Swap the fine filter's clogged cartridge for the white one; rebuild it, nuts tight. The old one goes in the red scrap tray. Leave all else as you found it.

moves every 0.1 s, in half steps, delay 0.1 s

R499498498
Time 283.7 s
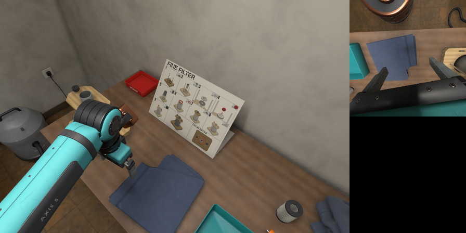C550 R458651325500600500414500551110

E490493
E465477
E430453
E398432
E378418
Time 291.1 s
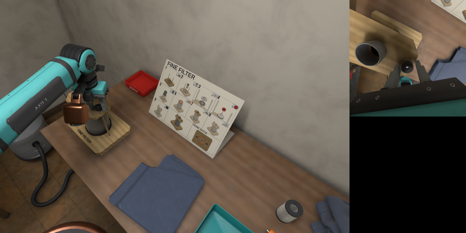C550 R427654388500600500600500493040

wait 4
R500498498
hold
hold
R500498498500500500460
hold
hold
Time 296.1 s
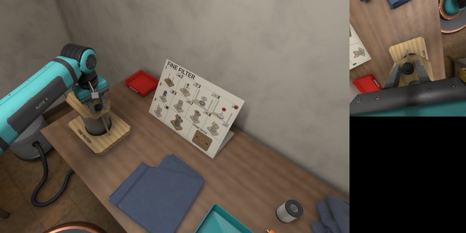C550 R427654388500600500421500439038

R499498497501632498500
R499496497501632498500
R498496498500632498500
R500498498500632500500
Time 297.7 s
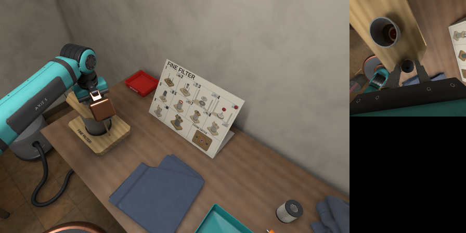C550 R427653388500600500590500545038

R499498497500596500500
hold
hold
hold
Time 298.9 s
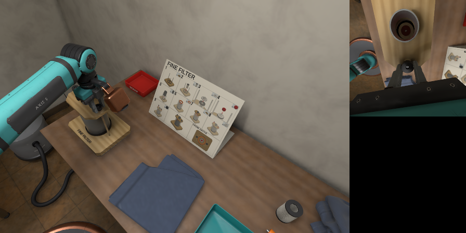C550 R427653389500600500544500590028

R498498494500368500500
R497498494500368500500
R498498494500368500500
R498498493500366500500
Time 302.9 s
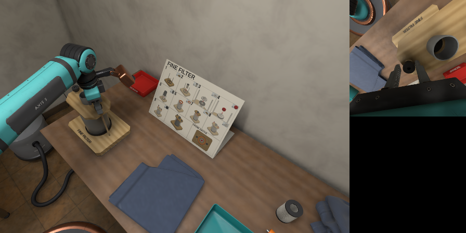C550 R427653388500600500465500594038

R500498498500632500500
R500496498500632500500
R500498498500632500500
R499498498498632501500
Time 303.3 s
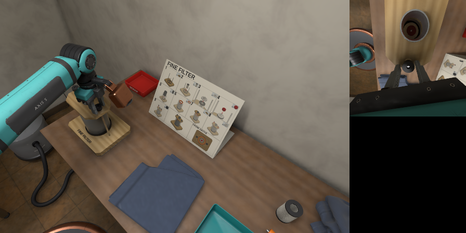C550 R427653388500600501546499589038

R499498498498632501500
R499498499499632501500
R499498497500630500500
R499498497500596500500
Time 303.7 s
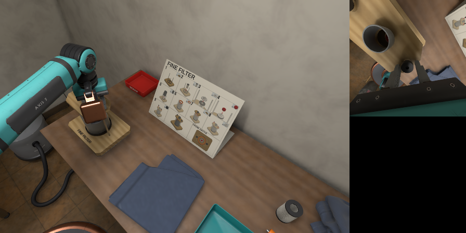C550 R427653388500600500597500525038

R500498498500550500500
hold
R500498498
hold
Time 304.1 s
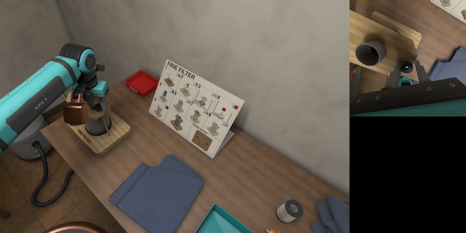C550 R427653388500600500600500493038

R500496498500496500462
R500498498500462500500
R500498498500418500500
R502498498500382500500
R500498498500368500500
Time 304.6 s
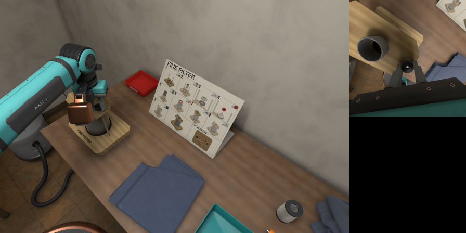C550 R427653388500600500599500514028

R501498498500366500500
R499498497500366500500
R498498496500368500500
R499498496500368500500
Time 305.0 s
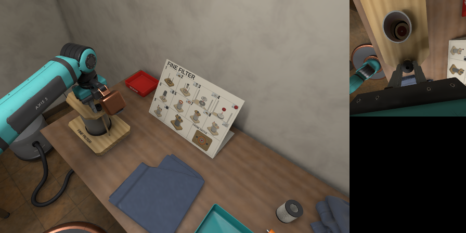C550 R427653389500600500556500583028

R498498494500368500500
R497498494500368500500
R498498494500368500500
R498498493500368500500
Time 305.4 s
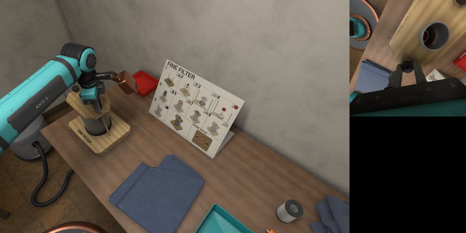C550 R427653389500600500477500597028

R497498492500366500500
R499498492500366500500
R499498490498368501500
R499498489498368501500
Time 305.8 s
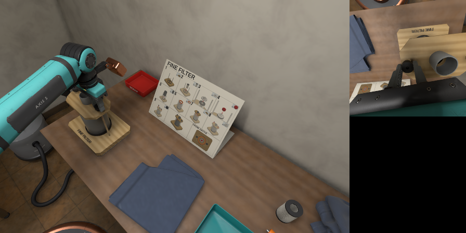C550 R427653390500600501412500548028

R501498489498368501500
R501498490498368500500
R502498488498368500500
R502498488498368499500
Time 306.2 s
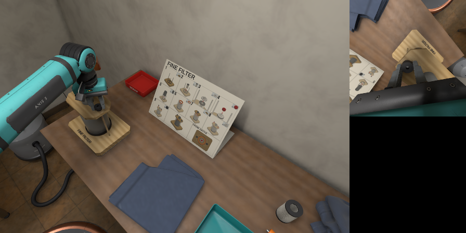C550 R426653390500600501406500467028

R503498490498368499500
R504498490499368499500
R506498491499368498500
R505498491499368498500
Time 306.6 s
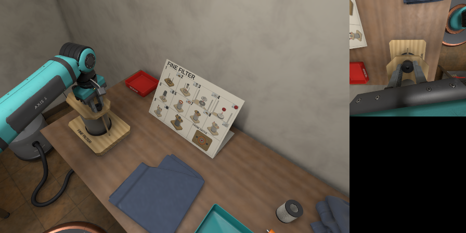C550 R426653389499600501461500408028

R507498493500368498500
R506498494500396498500
R506498493499442498500
hold
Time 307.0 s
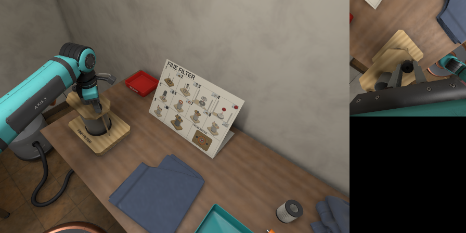C550 R426653389499600500539500408028

hold
hold
R506498494499546497510
R506498494499594497500
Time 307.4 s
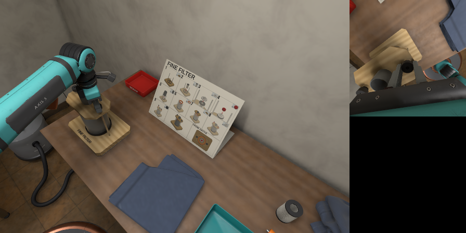C550 R426653389499600500547500412028

R503498497500628500500
R500498500500634500500
R500498498500634500500
R499498496500632498500
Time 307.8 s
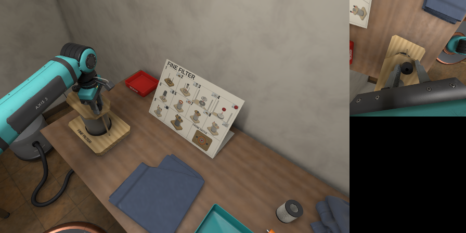C550 R427653388500600500483500402038

R498498496502632499500
R499498498502632499500
R499498499501632499500
R498496499500632500500
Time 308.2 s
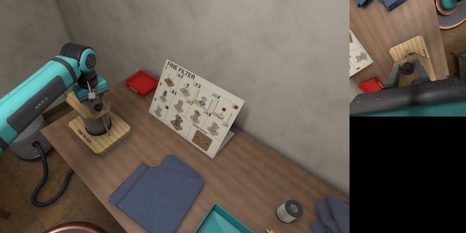C550 R427653388500600500415500447038

R499496497501632498500
R500498498500632498500
R500498498500632498500
R499498498502632499500
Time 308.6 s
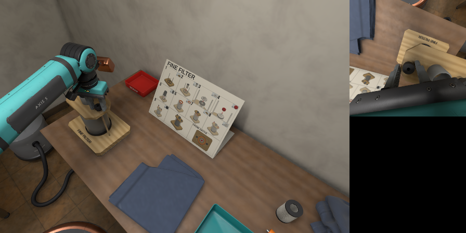C550 R427653388500600499404500527038

R499498498502632499500
R500498497500632500500
R500498497498632499500
R499498497498632499500
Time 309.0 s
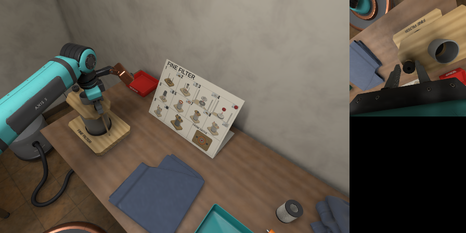C550 R427653388500600500456499590038

R499498498500632500500
R498498498500632500500
R500498498500634500500
R499496498498632501500
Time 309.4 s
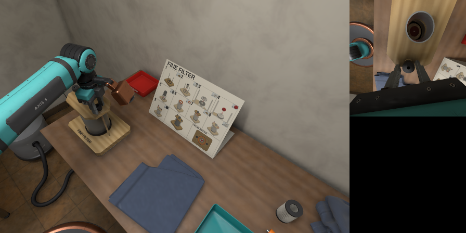C550 R427653388500600501537500593038

R499496498500632500500
R500498500500632500500
R501498498500630500500
R501498498499596502500
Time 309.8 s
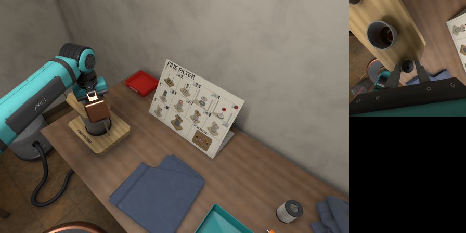C550 R427653388500600501594499535038

hold
hold
R500498498500500500500
hold
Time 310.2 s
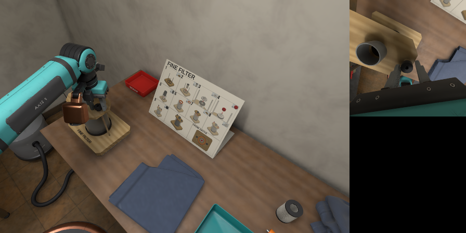C550 R427653388500600500600500493038

hold
R498498498500454500462
R498498498500408500500
R498498498500372500500
R501498496500366500500
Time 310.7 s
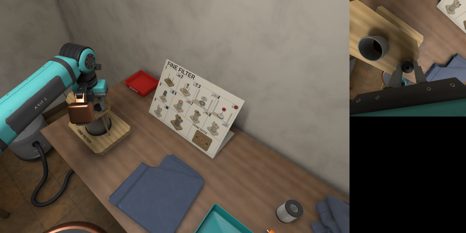C550 R427653389500600500599500517028

R501498496500366500500
R501498496500368500500
R499498496500368500500
R500498496500368500500
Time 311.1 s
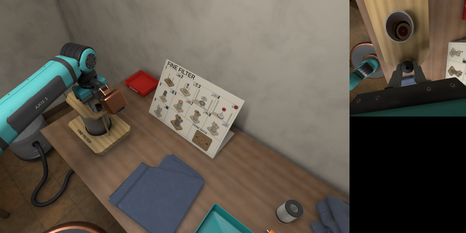C550 R427653389500600500553500585028

R498498494500368500500
R499498494500368500500
R498498494500366500500
R498498493500366500500
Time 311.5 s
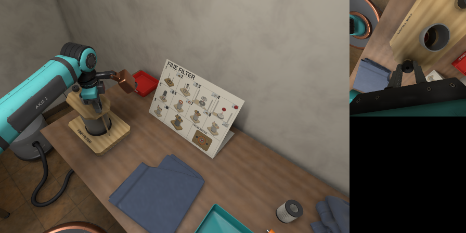C550 R427653389500600500473500596028

R497498492500368500500
R499498492500368500500
R500498490500368500500
R500498491498368501500
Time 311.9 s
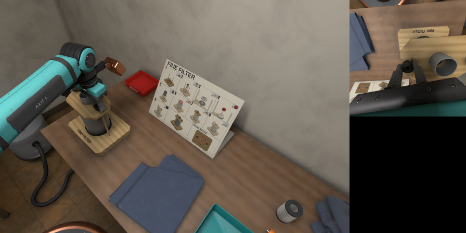C550 R427653389500600500410500544028

R501498489498368500500
R502498494498368500500
R501498494498368500500
R500498494498368499500
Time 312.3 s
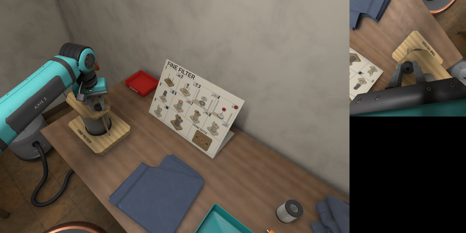C550 R427653389500600501407500463027

R502498494498368499500
R501498493499368499500
R501498494499368498500
R500498494497366499500
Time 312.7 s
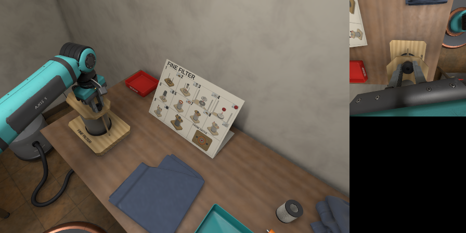C550 R427653389500600501465500406027

R501498494498370498500
R500498494498404500500
R500498492498450499500
hold
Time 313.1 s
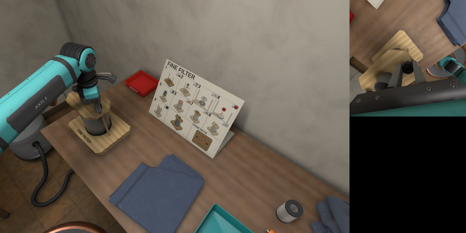C550 R427653389500600500541500409027

hold
hold
R501498494498548499511
R501498494498594499500
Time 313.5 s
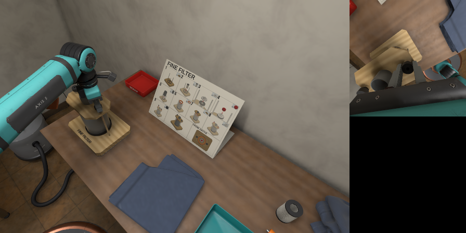C550 R427653389500600500547500412027

R500498496500628500500
R500498498500634500500
R500498498500634500500
R500498498500632500500
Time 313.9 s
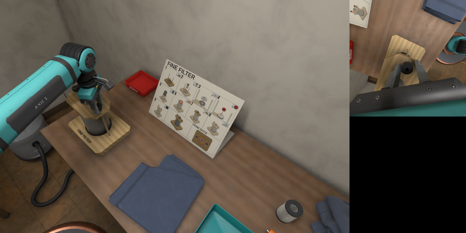C550 R427653388500600500483500402038

R499498498502632499500
R499498498502632499500
R500498497501632499500
R499498497500632500500
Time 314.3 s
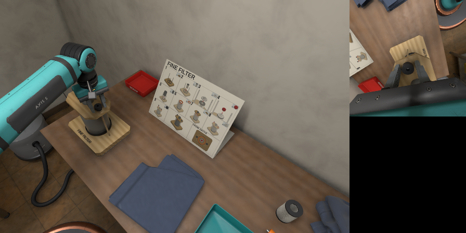C550 R427653388500600500415500447038

R499498497501632498500
R498496498500632498500
R500498498500632498500
R499498498500632500500
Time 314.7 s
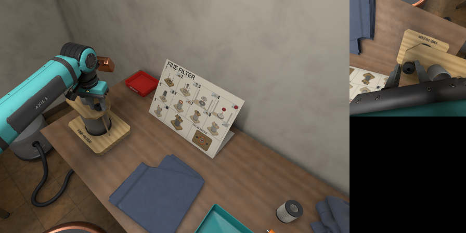C550 R427653388500600500404500527038

R499498498500632500500
R499498498502632499500
R500498497500632497500
R499498497498632499500
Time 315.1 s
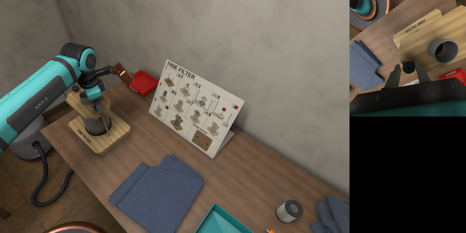C550 R427653388499600500456500590038

R499496498500632500500
R500498498500632500500
R500498498500632500500
R499498498498632501500
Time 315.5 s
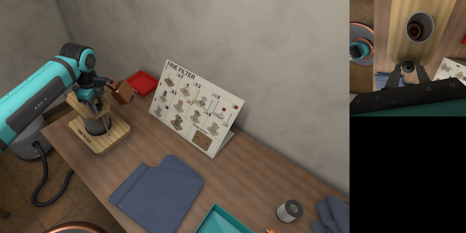C550 R427653388500600501537499593038

R499498498498634501500
R499496499500634500500
R501498498500630500500
R501498498500594500500
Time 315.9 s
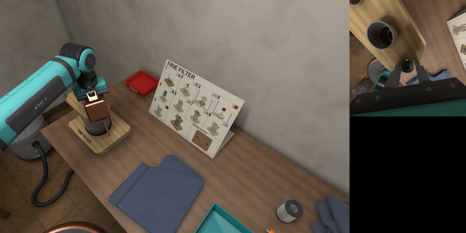C550 R427653388500600500594500534038

R500498498
R500498498500514502500
hold
R500498498500500500500
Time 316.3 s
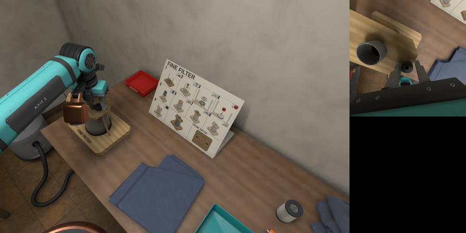C550 R427653388500600500600500493038

hold
hold
R500498498500452500462
R500496498500406500500
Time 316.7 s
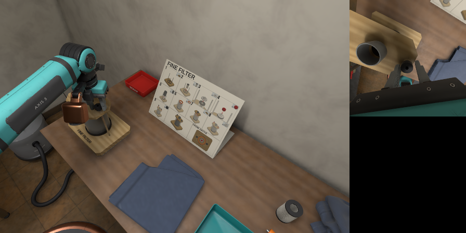C550 R427653388500600500600500493038

R500496498500372500500
R500496498500368500500
R499496497500368500500
R499496497500368500500
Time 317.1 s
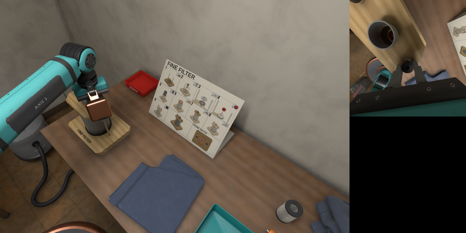C550 R427653389500600500583500556028

R499496496500368500500
R500496496500366500500
R498496494500366500500
R497494494500368500500
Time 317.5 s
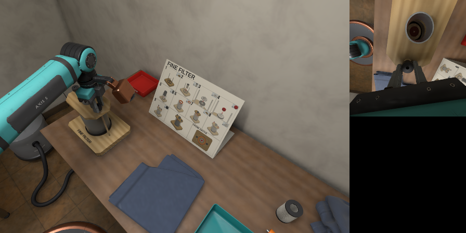C550 R427653389500600500514500599028

R498494494500368500500
R498494493500368500500
R497494492500368500500
R499494492500368500500
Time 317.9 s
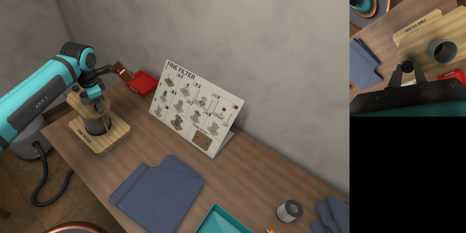C550 R427653389500600500436500577028

R500494490498368501500
R499494489498368501500
R499494490498368500500
R502492490498368500500
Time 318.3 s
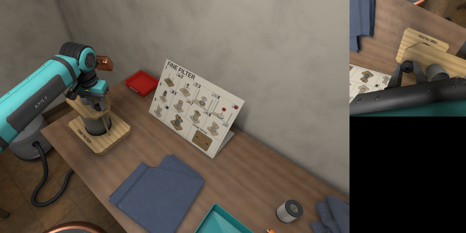C550 R426653390500600501400500504028

R502492490498366500500
R502492490498368499500
R504492491498368499500
R504492490499368499500
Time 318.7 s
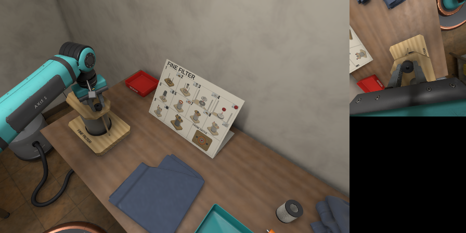C550 R426653389500600500430500428028

R505492492499368498500
R505492492499368498500
R505492493500370500500
R504492494500406500500
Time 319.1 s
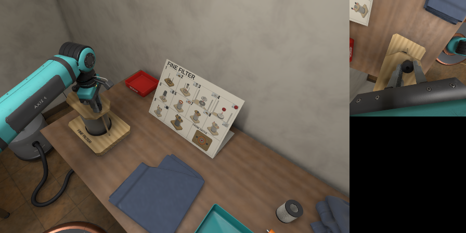C550 R426653389500600500506500400028

R505494495499450498500
hold
hold
hold
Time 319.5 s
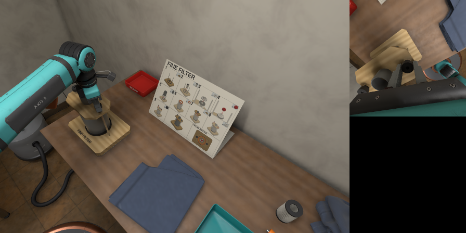C550 R426652389500600500547500412028

R505484496
R505468496
R507450490
R509448484
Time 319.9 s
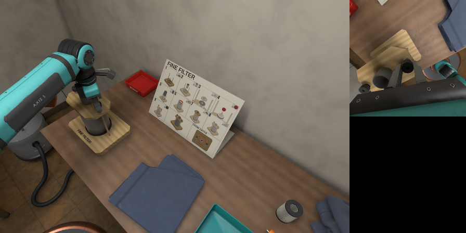C550 R427649388500600500547500412028

R517472464
R528508443
R542548421
R549578408
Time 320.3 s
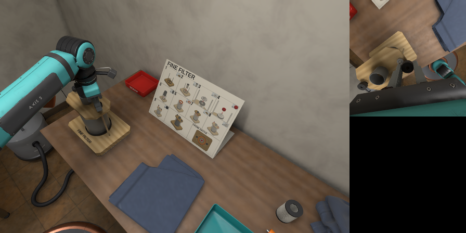C550 R431646382500600500547500412028

R546606414
R539622423
R527634444
R519642460
